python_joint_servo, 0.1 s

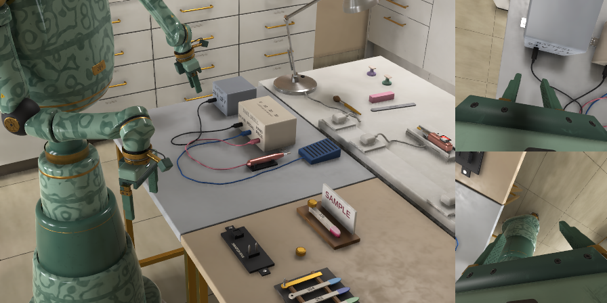R joints 4 0 -6 95 42 -122 48, 357 -204 159, 0 0 -100, 0 -100 0, 110. L joints -41 59 -6 88 47 -39 74, 155 567 97, 18 19 -97, 73 -69 0, 40. Torso joints 563. Base. Camera 1019 -1300 1044, -32 80 -51, 93 37 -1
right.servo_j([0.065, -0.005, -0.112, 1.664, 0.735, -2.127, 0.845])
right.gripper.move(0.110)
left.servo_j([-0.720, 1.026, -0.099, 1.528, 0.825, -0.675, 1.296])
left.gripper.move(0.040)
torso.move(0.563)
base.move(0.000, 0.000, 0.000)

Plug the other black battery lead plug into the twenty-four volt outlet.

left.servo_j([-0.901, 1.037, 0.027, 1.688, 0.757, -0.718, 1.415])
